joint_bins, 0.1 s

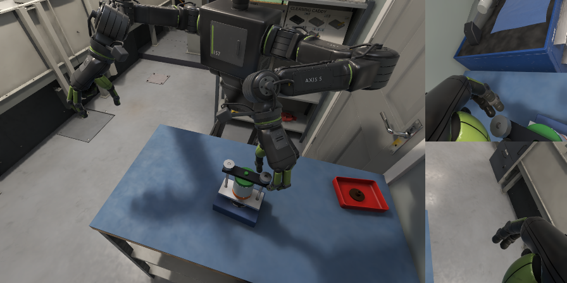R joints 105 19 -90 73 67 -91 76, 619 -104 269, -1 0 -100, 92 -40 -1, 75, tips 15 2 125, 24 92 126, 6 91 126, -10 40 66, -22 39 59. L joints 113 57 -108 101 66 -98 102, 514 379 203, 0 1 -100, -47 -88 0, 37, tips 15 -21 124, 24 -73 126, 6 -73 125, -10 -40 66, -21 -40 59. Torso joints 457. Base. Camera 828 417 639, -57 -37 -74, -56 83 2

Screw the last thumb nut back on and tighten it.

128 128 128 128 128 128 128 199 128 128 128 128 128 128 128 128 128 128 128 128 128 128 128 131 114 117 108 147 117 161 100 128 128 128 128 128 128 128 128 128 128 128 128 128 128 128 128 128 128 128
